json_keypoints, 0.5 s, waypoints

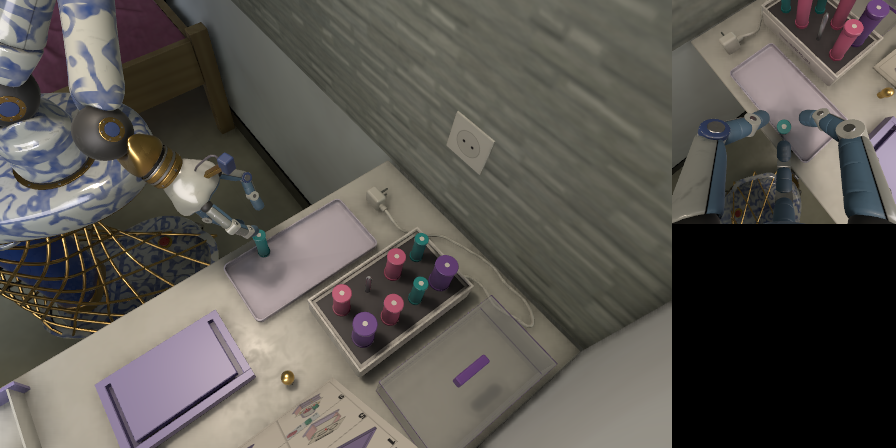R 443 -225 125, 62 -14 -77, -56 -76 -32, 40, tips 0 -28 147, 24 14 147, -24 14 147. Base. Camera 543 -632 749, 6 52 -85, 99 -13 0
{"arm": {"points": [368.4, -208.3, 217.5, 459.6, -201.7, 134.2, 426.0, -247.4, 115.2], "thumb": [0.0, -27.6, 146.8], "index": [24.4, 14.3, 146.8], "middle": [-24.2, 14.0, 146.8]}, "base": [0.0, 0.0, 0.000]}

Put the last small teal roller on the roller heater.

{"arm": {"points": [366.7, -207.5, 177.4, 457.3, -199.9, 93.5, 423.6, -245.9, 74.4], "thumb": [0.0, -27.8, 147.1], "index": [24.2, 14.4, 146.4], "middle": [-24.7, 14.4, 146.1]}, "base": [-0.1, -0.1, 0.000]}
